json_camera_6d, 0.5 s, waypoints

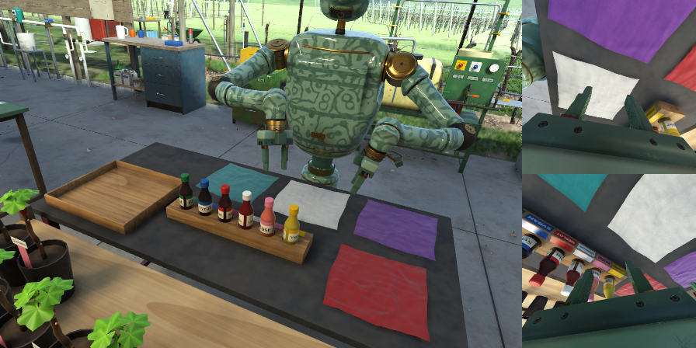R 47 -24 1069, 0 99 16, 89 -8 46, 58. L 317 39 1086, -32 79 52, -31 43 -85, 59. Base. Camera 666, 5 -88 -48
{"right": {"position": [0.047, -0.024, 1.069], "rotation": [-0.465, -0.145, 0.873, 0.885, -0.078, 0.458], "gripper": 0.058}, "left": {"position": [0.317, 0.039, 1.086], "rotation": [0.894, 0.434, -0.108, -0.312, 0.432, -0.846], "gripper": 0.059}, "base": [0.000, 0.000, 0.000]}

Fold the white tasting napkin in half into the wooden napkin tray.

{"right": {"position": [0.093, -0.001, 1.192], "rotation": [-0.846, -0.244, 0.475, 0.533, -0.351, 0.770], "gripper": 0.058}, "left": {"position": [0.286, 0.069, 1.150], "rotation": [0.907, 0.289, -0.305, -0.407, 0.417, -0.813], "gripper": 0.059}, "base": [0.000, 0.000, 0.000]}
